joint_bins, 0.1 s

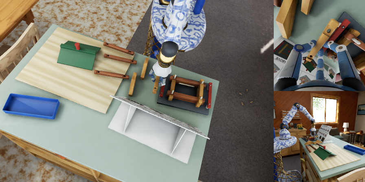R joints 13 29 0 109 -4 42 -90, 484 -109 96, -1 -4 -100, 18 98 -4, 19, tips 0 -18 150, 13 12 148, -13 12 147. Torso joints 572. Base. Camera 1101 -265 1022, -51 5 -86, -3 100 7

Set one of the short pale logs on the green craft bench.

134 138 129 127 129 119 123 8 128 128 128 128 128 128 128 128 128 128 128 128 128
